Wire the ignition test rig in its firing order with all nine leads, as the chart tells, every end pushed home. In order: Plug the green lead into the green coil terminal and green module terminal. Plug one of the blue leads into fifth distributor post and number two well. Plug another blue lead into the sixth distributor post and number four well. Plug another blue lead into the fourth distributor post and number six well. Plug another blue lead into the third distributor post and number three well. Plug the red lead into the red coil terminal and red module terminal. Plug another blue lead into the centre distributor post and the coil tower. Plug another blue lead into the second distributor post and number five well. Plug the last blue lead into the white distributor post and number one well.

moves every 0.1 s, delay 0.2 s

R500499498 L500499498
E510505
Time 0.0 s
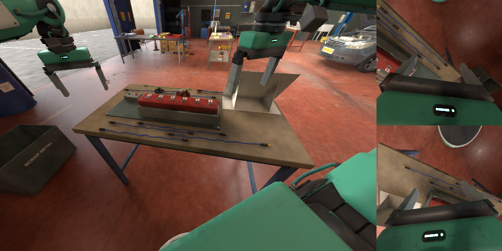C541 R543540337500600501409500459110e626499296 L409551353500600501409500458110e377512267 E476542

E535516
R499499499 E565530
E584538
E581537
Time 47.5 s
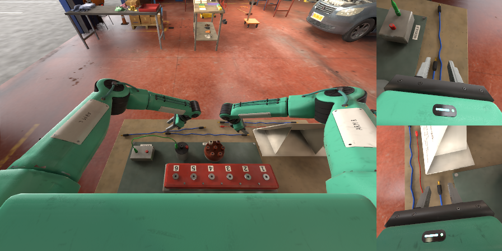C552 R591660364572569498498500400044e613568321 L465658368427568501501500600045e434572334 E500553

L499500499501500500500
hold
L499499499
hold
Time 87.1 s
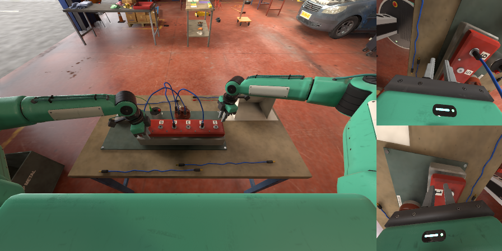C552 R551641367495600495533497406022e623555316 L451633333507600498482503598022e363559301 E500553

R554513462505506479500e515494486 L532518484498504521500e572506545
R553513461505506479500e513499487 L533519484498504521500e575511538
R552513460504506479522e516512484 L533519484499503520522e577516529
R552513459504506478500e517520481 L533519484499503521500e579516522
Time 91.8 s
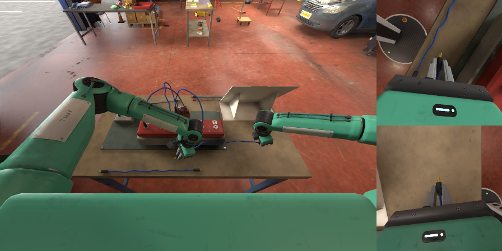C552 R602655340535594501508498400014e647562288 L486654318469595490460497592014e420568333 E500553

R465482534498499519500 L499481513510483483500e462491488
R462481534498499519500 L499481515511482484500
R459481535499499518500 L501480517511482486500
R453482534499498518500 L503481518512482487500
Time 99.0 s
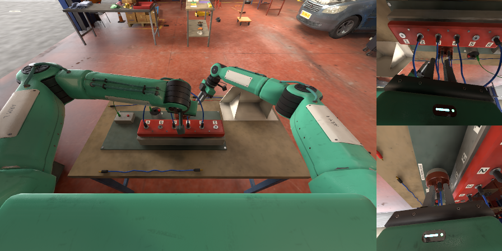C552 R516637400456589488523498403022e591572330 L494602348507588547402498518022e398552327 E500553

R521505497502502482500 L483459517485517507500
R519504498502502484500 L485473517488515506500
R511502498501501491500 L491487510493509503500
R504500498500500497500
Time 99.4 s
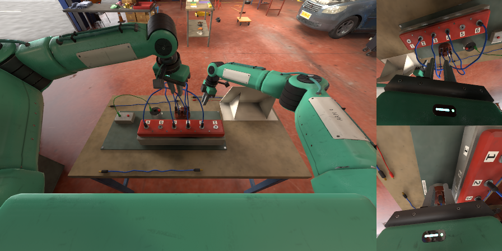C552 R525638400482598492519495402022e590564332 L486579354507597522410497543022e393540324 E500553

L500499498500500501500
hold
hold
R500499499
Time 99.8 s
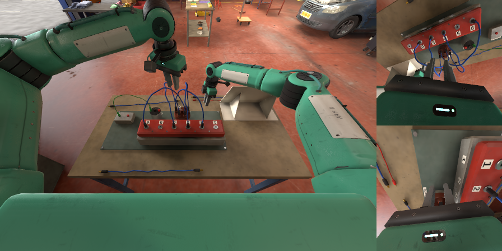C552 R528639400490599493518494402022e590562332 L484576357506599515414497551022e394539323 E500553

hold
L500500500
hold
L500500499
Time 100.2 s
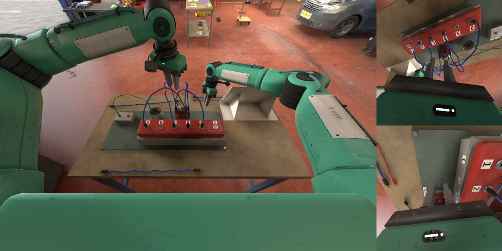C552 R528639400490599493518494402022e589562332 L484576357505599515414497551022e394539323 E500553

hold
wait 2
B502498500
B507494500
B514487500
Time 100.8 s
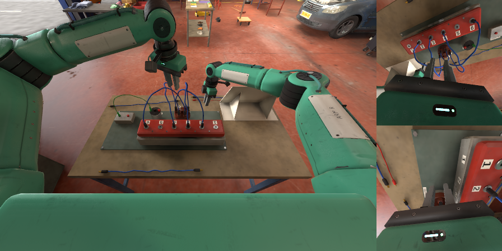C552 R528639400490599493518494402022e589562332 L484576357505599515414497551022e394539323 E500553

B522480500
B530474500
B536469499
B540464499
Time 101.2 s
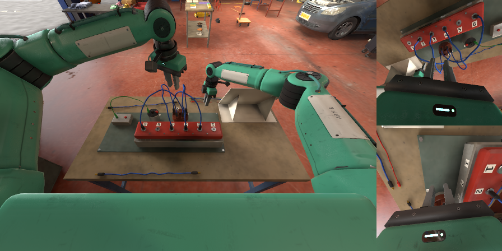C552 R528638400490599493518495402022e590562333 L484576358506599515414497551022e395539325 E500553

B544461500
B547458500
B548457499
B549456499
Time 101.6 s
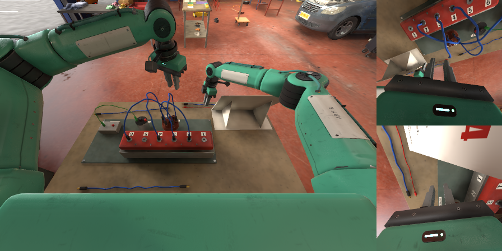C552 R528639400490599493518494402022e589562332 L484576358506599515414497551022e394539324 E500553

B548458500
B546459500
B541463500
B536468500
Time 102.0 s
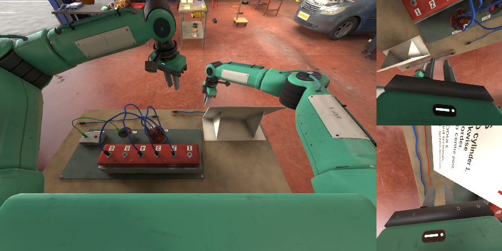C552 R527639400490599492518494402022e589562332 L484576357505599515414497551022e394539323 E500553

B531473499
B524478499
B517484500
B509492500
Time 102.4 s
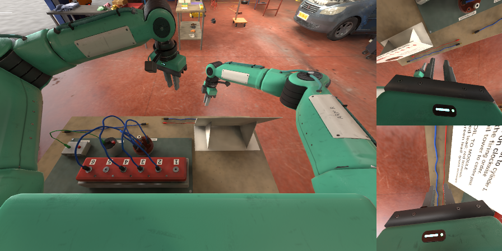C552 R527639399489599492518494402022e589562331 L484576357505599515414497551022e393539323 E500553

hold
hold
hold
hold
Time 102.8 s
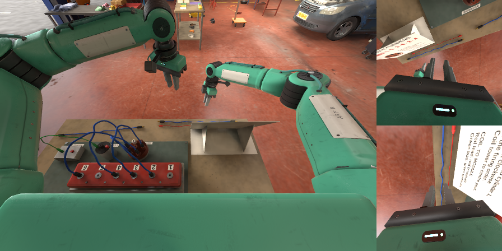C552 R527639399489599492518494402022e589562331 L484576357505599515414497551022e393539322 E500553

hold
L501500500
hold
hold
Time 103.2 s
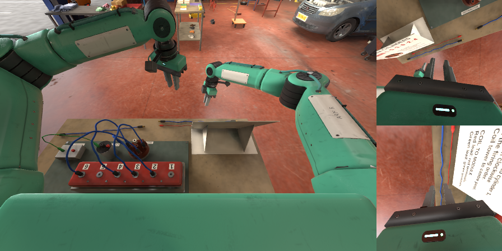C552 R528639400490599493518494402022e589562332 L484576358506599515414497551022e394539323 E500553

hold
hold
R505502498501500494500 L492499507496505503500
R510505497501501488500 L484499514491511506500
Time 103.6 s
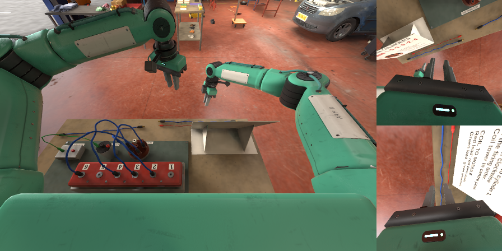C552 R528639400490599493518494402022e589562332 L484576357506599515414497551022e394539323 E500553

R515506495501501485500 L481507517489514508500
R519507494501502484500 L481517518489516510500
R521507493501502483500 L483528516489517511500e517497507
R522508492500501483500 L484538515489517513500e519496507
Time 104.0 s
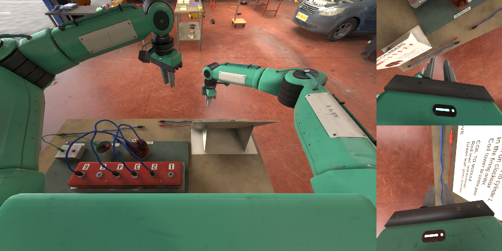C552 R532641399504600494516493401022e587560333 L478577363499600504422497562022e395540324 E500553

R522509491500501484500 L483545514490516513500e523499509
R521509491500502484500 L484550512491516513500e524508510
R520509490500502484500 L484553511493515514500
R518509490500501485500 L484555511494515514500
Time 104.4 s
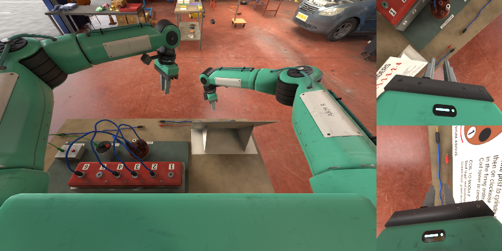C552 R541645396529596494511491401022e584559333 L470594370480597488441498581022e403539327 E500553

R518509489499501486500 L485555511494515514500
R518509489499501486522e486506502 L485555510495514514522e528527509
R518509489499500487500e486506502 L486555510496514514500e529527508
R517509488498500487500 L486554510496514514500e531532505
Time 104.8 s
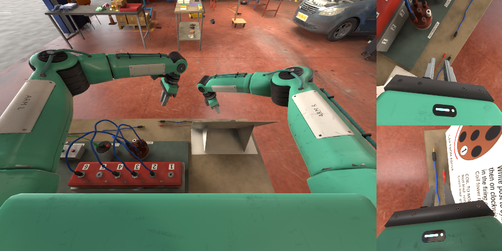C552 R550649392550587493506488401022e580561334 L463618376457589484462498592022e413549331 E500553

R517511489498501487500 L486553510497513514500e532533503
R516513490499501488500 L486552510498513513500e532532501
R514513491499500490500 L488544508499511511500e527531499
R512514493499500491500 L490537505500509509500
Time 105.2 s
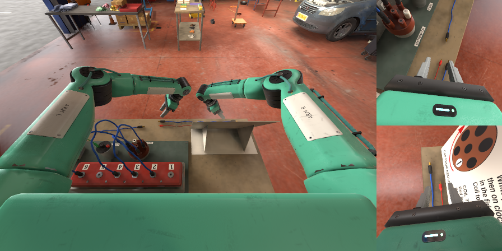C552 R557654388566575491503485401044e575563334 L456643381436576489482499598044e425562334 E500553

R509514495499500493500 L492530503501507507500
R507514496499500495500 L493522502501506505500
R504508498e494516498 L496513500
R501502498
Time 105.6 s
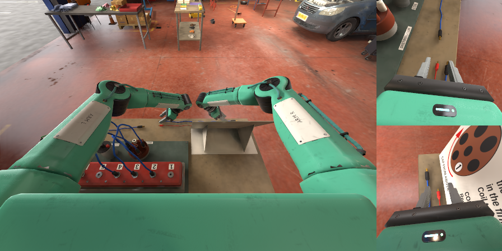C552 R563661385575565489500483401044e571570334 L451660384425566497496499600044e434573333 E500553

hold
hold
hold
hold
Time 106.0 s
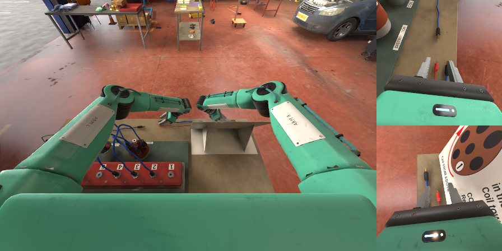C552 R564664385577563489500483402044e571573334 L450663384423564500499499600044e435576333 E500553

hold
Re489496502
Re484490503
Re483491503
hold
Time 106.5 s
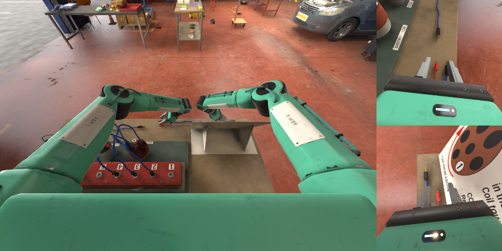C552 R564664385577563489500483402044e570572334 L450663384423564500499499600044e435576332 E500553

hold
hold
R498510500500499500474 L498510498500500501474
R495521501e490529495 L497521497500499500500
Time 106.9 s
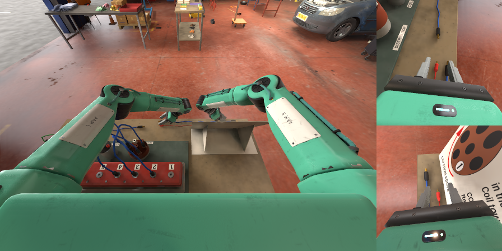C552 R564663385577563489500483401044e567568335 L451663384423564500499499600044e435576333 E500553

R496522500e493533494 L498522498
R499517499e497527494 L499517499
R500513498e496522495 L500513498
R501510498e496518495 L500510498
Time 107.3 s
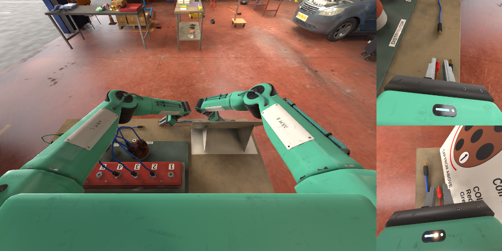C552 R563670385577563489501482402018e565577333 L450670384423564499498499600018e438581331 E500553

Re496511497 L500505499
hold
R500502499
R500502499500500500482 L499502499500500500482
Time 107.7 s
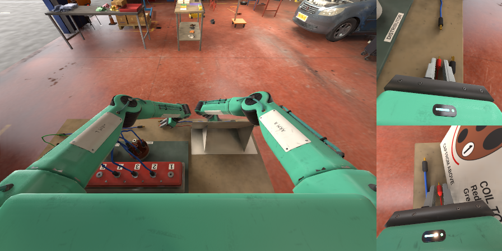C552 R563675386577563490501483401018e564582332 L450675384423564499498499600018e440585331 E500553

hold
hold
hold
hold
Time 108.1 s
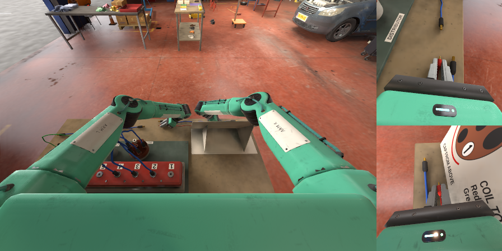C552 R562675386577563490501483401010e564583333 L450675384423563498498499600011e440585331 E500553

hold
R500491498500500503500e512495501 L500490500501501497500
R499480498500500506500e524486502 L500479501500501494500
R496473498501500510500e530478502 L498469501499502490500
R492474494501499514500 L498466499498504486500
R489478493501498515500 L497466500498505484500
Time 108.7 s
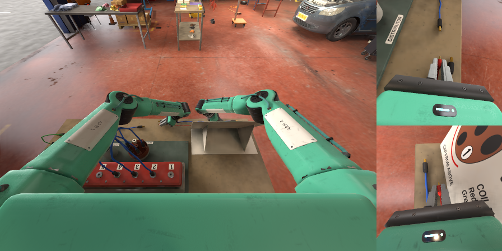C552 R562671385574566490502483401010e570579332 L450671384426567500499499600010e436580331 E500553

R487484493500498514500 L497470500498505486500e467474499
R492491496500499508500 L498482500498503492500e482485498
R498497498500500503500 L499494500499501497500e497497500
hold
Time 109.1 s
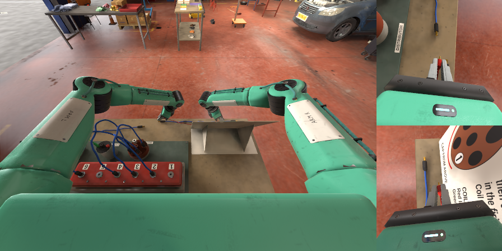C552 R557661383558581493508485401010e585569333 L449656385443582503507501600010e417565332 E500553

hold
hold
B500501500
B500507500
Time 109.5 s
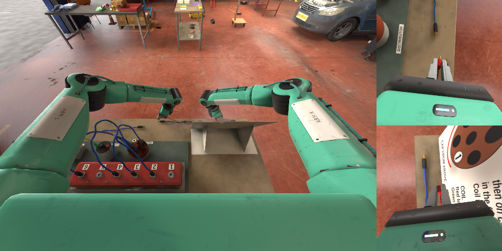C552 R557662383557582493508485401010e585569332 L449656385444583502507502600010e416565332 E500553

B501516500
B501525500
B501534500
B501543499
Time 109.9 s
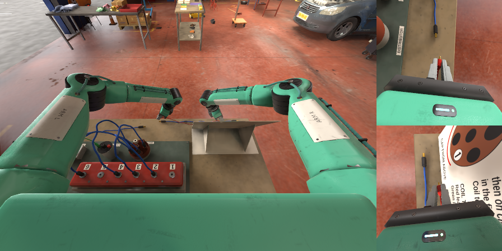C552 R557662383557582493508486401010e583569332 L448655385443582503507502600010e415565332 E500553

B501550499
B501555500
B501560500
B501564500
